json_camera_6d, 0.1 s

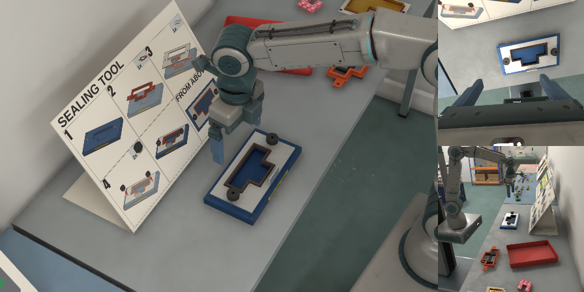R 35 -16 1312, 3 65 76, 60 -62 50, 110. Base. Camera 1194, -3 -65 -76
{"arm": {"position": [0.035, -0.016, 1.312], "rotation": [-0.800, -0.441, 0.407, 0.599, -0.623, 0.503], "gripper": 0.110}, "base": [0.000, 0.000, 0.000]}

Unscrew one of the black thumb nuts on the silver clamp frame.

{"arm": {"position": [0.034, -0.005, 1.318], "rotation": [-0.631, -0.578, 0.517, 0.775, -0.498, 0.390], "gripper": 0.086}, "base": [0.000, 0.000, 0.000]}
